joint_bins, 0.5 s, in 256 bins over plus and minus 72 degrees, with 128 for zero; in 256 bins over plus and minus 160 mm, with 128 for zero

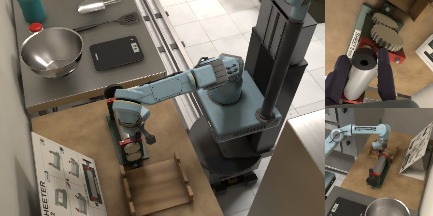R joints -55 46 -60 53 -2 120 21, 570 319 155, 0 0 -100, 77 63 0, 41. Torso joints 349. Camera 659 1011 1197, -17 -59 -79, -95 30 -2

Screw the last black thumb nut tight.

133 115 160 137 112 111 35 144 128
